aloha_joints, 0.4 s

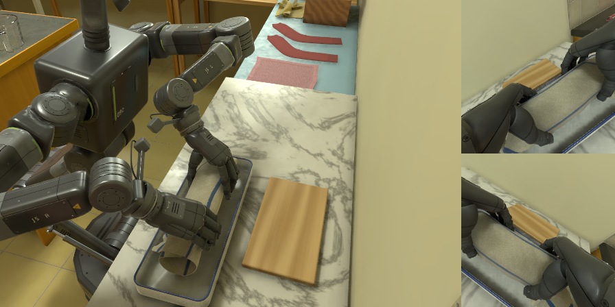R joints 70 92 -50 124 93 -57 28, 431 -328 919, -1 25 -97, 98 17 3, 71, tips 16 2 124, 21 90 125, 4 87 126, -12 85 121, -28 84 109. L joints 113 -6 -91 99 61 -80 108, 425 -206 918, 1 -25 -97, -99 11 -4, 76, tips 16 0 125, 21 -98 127, 4 -85 127, -12 -85 121, -27 -87 109. Torso joints 179. Base. Camera 644 -748 1528, -22 72 -65, 96 29 0
[1.966, -0.106, -1.595, 1.722, 1.063, -1.401, 1.882, 0.79, 0.016, 0.000, 0.125, 0.021, -0.098, 0.127, 0.004, -0.085, 0.127, -0.012, -0.085, 0.121, -0.027, -0.087, 0.109, 1.221, 1.600, -0.870, 2.156, 1.614, -1.002, 0.494, 0.74, 0.016, 0.002, 0.124, 0.021, 0.090, 0.125, 0.004, 0.087, 0.126, -0.012, 0.085, 0.121, -0.028, 0.084, 0.109, 0.179, 0.000, 0.000, 0.000]

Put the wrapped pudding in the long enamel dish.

[1.879, -0.107, -1.615, 1.738, 0.973, -1.417, 1.899, 0.63, 0.016, -0.010, 0.126, 0.021, -0.099, 0.127, 0.004, -0.075, 0.125, -0.012, -0.084, 0.121, -0.027, -0.087, 0.109, 1.161, 1.618, -0.926, 2.169, 1.559, -0.898, 0.493, 0.58, 0.016, 0.017, 0.124, 0.021, 0.083, 0.125, 0.004, 0.082, 0.124, -0.012, 0.084, 0.121, -0.028, 0.084, 0.109, 0.178, 0.000, 0.000, 0.000]
